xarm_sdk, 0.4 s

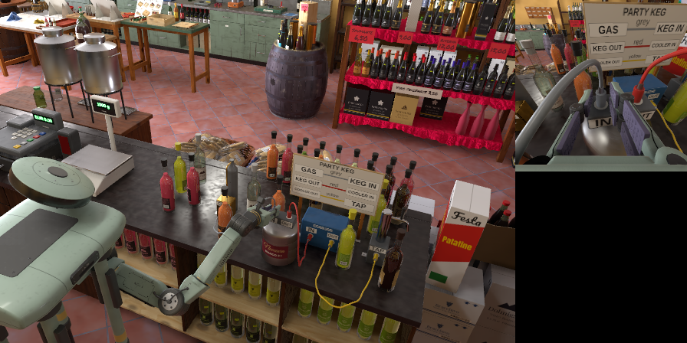R 651 -571 257, 92 -24 -30, -25 -97 -1, 28. Base. Camera -662 -914 1306, 80 25 -54, 32 -95 3
arm.set_servo_cartesian([651.0, -570.8, 256.7, -178.2, -72.4, -16.5])
arm.set_gripper_position(197)
base.move(0.0, 0.0, 0.0)

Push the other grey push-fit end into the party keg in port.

arm.set_servo_cartesian([644.7, -569.0, 259.3, -178.1, -72.4, -16.6])
arm.set_gripper_position(212)
